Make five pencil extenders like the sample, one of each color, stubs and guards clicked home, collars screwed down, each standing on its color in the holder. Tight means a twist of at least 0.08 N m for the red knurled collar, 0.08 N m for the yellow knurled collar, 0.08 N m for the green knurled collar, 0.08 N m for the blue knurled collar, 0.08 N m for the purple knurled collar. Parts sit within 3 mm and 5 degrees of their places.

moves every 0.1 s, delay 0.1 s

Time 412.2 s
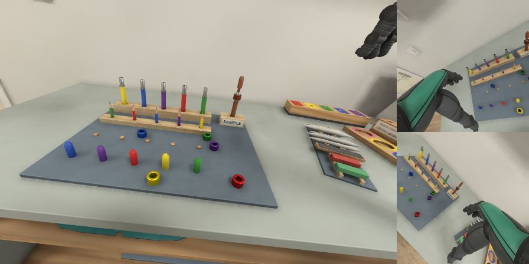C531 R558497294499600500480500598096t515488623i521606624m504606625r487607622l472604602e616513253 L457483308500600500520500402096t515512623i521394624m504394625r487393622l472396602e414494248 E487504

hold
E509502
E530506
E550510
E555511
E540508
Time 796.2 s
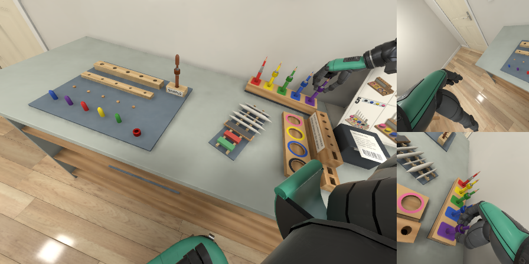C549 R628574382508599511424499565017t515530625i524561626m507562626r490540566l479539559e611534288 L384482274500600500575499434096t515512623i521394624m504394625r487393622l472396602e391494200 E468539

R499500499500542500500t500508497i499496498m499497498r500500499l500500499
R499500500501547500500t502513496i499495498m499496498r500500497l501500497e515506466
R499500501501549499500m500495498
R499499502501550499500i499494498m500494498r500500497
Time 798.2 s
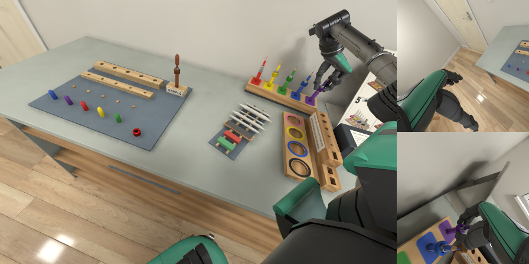C549 R628574382500599487600500497016t516531624i524561625m506562626r490542556l478542551e600532303 L384482274500600500575499434096t515512623i521394624m504394625r487393622l472396602e391494200 E468539

R499500499500466500500t500498500i500502500m500502500r500499500
R499500499500450501500t500498500i500502500m500502500
R499499498500443501500t500498500i500502500m500502500e533502451
R499499497500442501500
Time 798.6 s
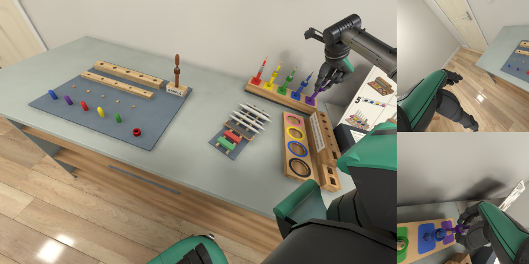C549 R628574382508599489583499556020t515529624i524563626m506564626r490541556l478541552e611532288 L384482274501600500575499434096t515512623i521394624m504394625r487393622l472396602e391494201 E468539

R499501498501442501500i500502500m500502500r500499502l501500501
R500500498501443501500r500498503l500500503e514506465
R501499498501445501500m500501499r500499506
R501499499501448502500l500499502
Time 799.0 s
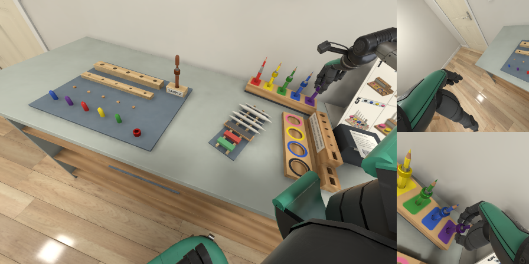C549 R627574382513599499515499599023t515528624i524565626m506566626r490540560l478541554e617535274 L384483274500600500575500434096t515512623i521394624m504394625r487393622l472396602e390494200 E468539

R502501498500450501500l501498504e498509504
R502500500501451501500r500500502
R501499500501453501500i499500500r500500502l501499503
R501498500500456501500r500500502
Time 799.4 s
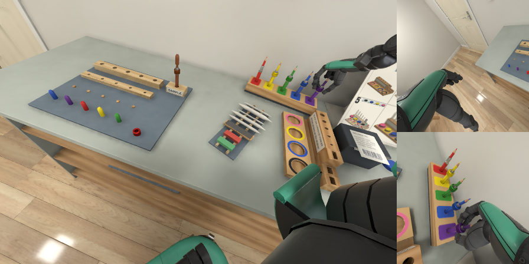C549 R628573381511599508448499585023t515528624i524565626m506566625r490540564l478539558e615536279 L384482274500600500575499434096t515512623i521394624m504394625r487393622l472396602e391494200 E468539

R502499499500460501500r500500502l501500502
R501498500500474501500
R500498500500489500500l500500501
hold
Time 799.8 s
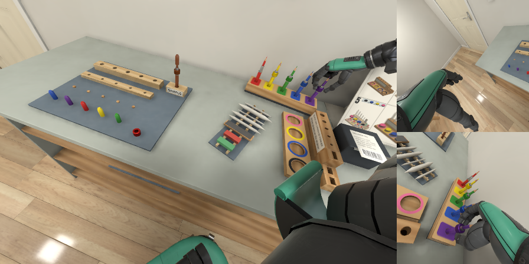C549 R628573382506599512419498559023t515528624i523566626m506566625r490540565l479539559e609533291 L384482274500600500575499434096t515512623i521394624m504394625r487393622l472396602e391494200 E468539

hold
R500500500500502500500t500502500i500497500m500498500r500500501
R500501500500505500500t500505500i500494500m500496500
R499502500500520500500m500496500
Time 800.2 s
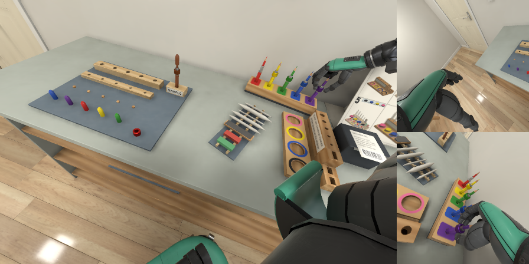C549 R628573382507599512421498561020t515529624i523563626m506564625r490540566l479539559e610534290 L384482274500600500575499434096t515512623i521394624m504394625r487393622l472396602e391494201 E468539

R499501500500535500500t500504500m500495500
R499500500500544500500t500501500m501500500e517509460
R499500500500547499500t501506498i499496498m500498499r500501499
R499500501501548499500t502510497i499494498m500496498r500500497l501501498
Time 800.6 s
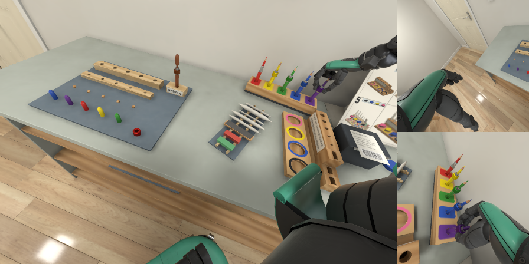C549 R628574382512599505467499595017t514530625i524561626m507563625r490540566l479539559e616536276 L384482273500600500575499434096t515512623i521394624m504394625r487393622l472396602e391494201 E468539

R499499502501549499500t502512497i499493498m499495498
R499499502501550500500t502511497r500500497l501501497e499495504
R500499502501553500500m500495498r500500497
R500499502500556500500r500500497l500500498
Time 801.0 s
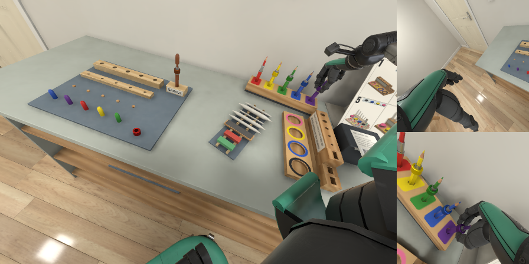C549 R628573382512599496538499592015t515532624i524561626m506562625r490540563l479540556e616533276 L384481273500600500575499434096t515512623i521394624m504394625r487393622l472396602e391493201 E468539

R500499502500558499500r500500497l500500498
R501499501500559499500
R501499501500559499500r500501497l500501498
R501499500499558500500e462498553
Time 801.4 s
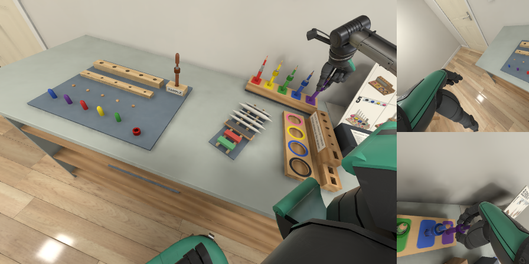C549 R628574382504599489594500533016t515531624i524561626m506562625r490540560l479540554e608532293 L384481273500600500575500434096t515512623i521394624m504394625r487393622l472396602e391493201 E468539

R500499499499542500500
R499498499499520499500t502511497r500501498l500501498
R499499498
hold
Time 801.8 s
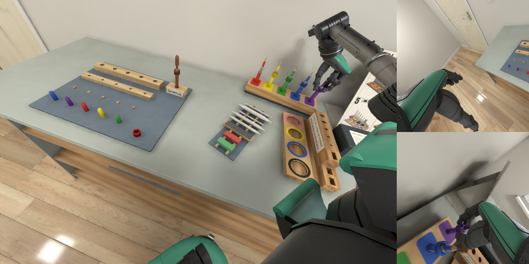C549 R628575383500599488600500496016t515531624i524561626m506562625r490541557l478541552e599533304 L384482274500600500575499434096t515512623i521394624m504394625r487393622l472396602e390494200 E468539

Rr499501499
Rt501509497m500496498l500500499
Rt501504499i499497499m500498499r500501500
R500499500500497501500t500499500i500501500m500501500r501499500l500500501
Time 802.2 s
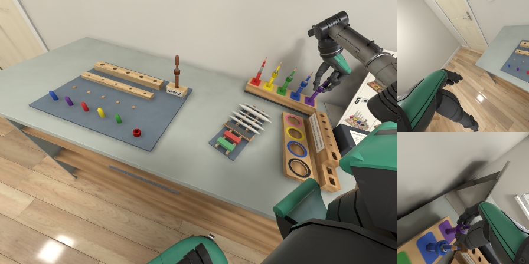C549 R628575382500599487600500496016t516531624i524561626m506562625r490542556l478542551e599533303 L384482274500600500575499434096t515512623i521394624m504394625r487393622l472396602e390494200 E468539

R500499500500481501500t500499500l500500501
R500499499500460500500t500498500i500502500m500502500
R500500497500447500500t500498500i500502500m500502500e536501451
R499500497500442500500t500498500i500502500m500503500
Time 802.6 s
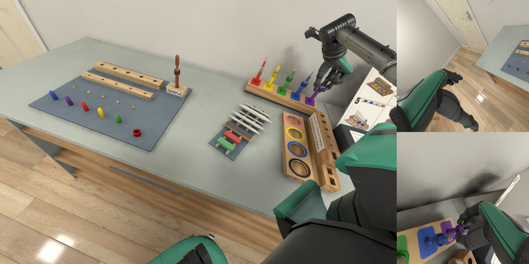C549 R628574382506599489590499543020t515529624i524564626m506564625r491541557l478542552e609532291 L384482274501600500575499434096t515512623i521394624m504394625r487393622l472396602e391494201 E468539

R498500498500441501500t500499500i500504500m500501500r500499502l500500501e524504454
R499499498501441501500i500502500r499499504l500500503
R500500498501444501500l501498505e512506468
R501500498501448501500r499500506l501499503
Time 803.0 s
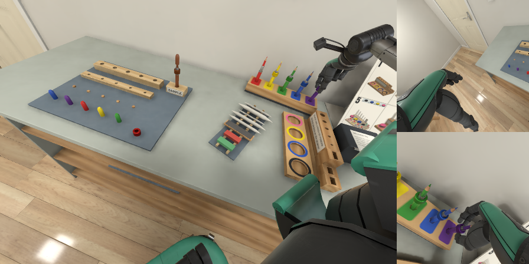C549 R628574382513599497529499596023t515528624i524566626m506566625r490540560l478541555e617534275 L384482274501600500575499434096t515512623i521394624m504394625r487393622l472396602e391494201 E468539

R501499499501451501500l500500502
R502501499500452501500l500500502e497509504
R502500499500452501500r500500502
R501499500500453501500i499499499r500500502
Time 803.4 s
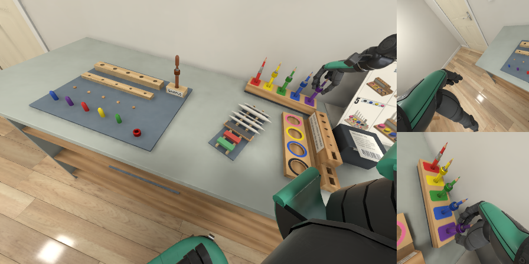C549 R628574381512599506460499592023t515528624i524566626m506566625r490540564l478540558e616536276 L384482274501600500575499434096t515512623i521394624m504394625r487393622l472396602e391494201 E468539

R501498500501455501500
R501498499501461501500l501499501
R501498499500477500500
R500499500
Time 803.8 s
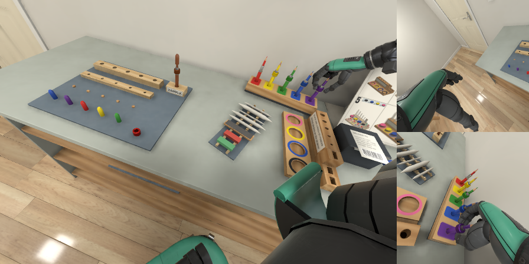C549 R628573382506599513420498560023t515528624i523565625m506565625r490540566l479539559e610533290 L384482273500600500575500434096t515512623i521394624m504394625r487393622l472396602e391494200 E468539

Rl500500501
hold
Rt500503500i500497500m500496500
R500500500500502500500t500505500i500496500m500495500
